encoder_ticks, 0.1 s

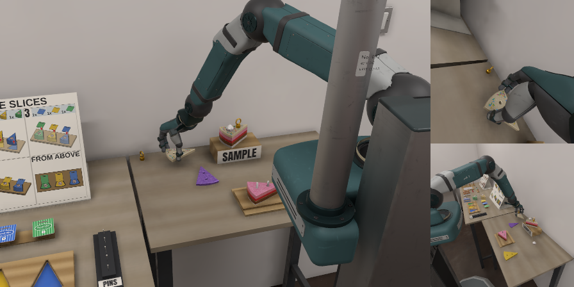R joints -31 70 78 -6 0, 622 360 45, 1 0 -100, 85 52 1, 55, tips 16 11 124, 22 79 126, 4 83 125. Torso joints 770. Base. Camera -562 445 785, 84 -16 -51, -17 -98 2
1691,2845,2938,1979,2045,55,16,11,124,22,79,126,4,83,125,770,0,0,2048

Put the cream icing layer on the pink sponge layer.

1700,2761,3072,1935,2041,40,16,18,124,21,76,125,4,79,125,770,0,0,2048
